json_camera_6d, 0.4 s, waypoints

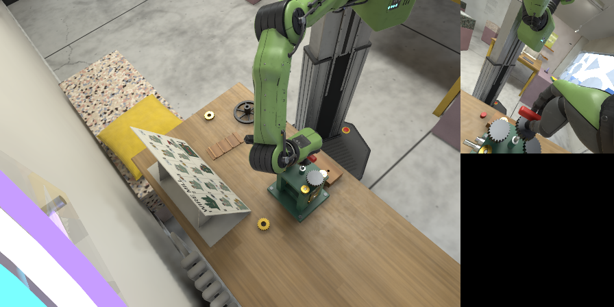R 209 -7 857, 29 33 90, 74 -67 1, 11, tips 15 31 124, 24 57 125, 6 58 126, -10 43 55. Base. Camera 1071, -11 -49 -86
{"arm": {"position": [0.209, -0.007, 0.857], "rotation": [-0.606, -0.666, 0.435, 0.742, -0.670, 0.006], "gripper": 0.011, "thumb": [0.015, 0.031, 0.124], "index": [0.024, 0.057, 0.125], "middle": [0.006, 0.058, 0.126], "ring": [-0.010, 0.043, 0.055]}, "base": [0.000, 0.000, 0.000]}

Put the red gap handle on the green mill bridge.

{"arm": {"position": [0.211, -0.004, 0.864], "rotation": [-0.605, -0.663, 0.441, 0.746, -0.666, 0.022], "gripper": 0.000, "thumb": [0.018, 0.050, 0.117], "index": [0.022, 0.046, 0.121], "middle": [0.006, 0.052, 0.122], "ring": [-0.010, 0.043, 0.055]}, "base": [0.000, 0.000, 0.000]}
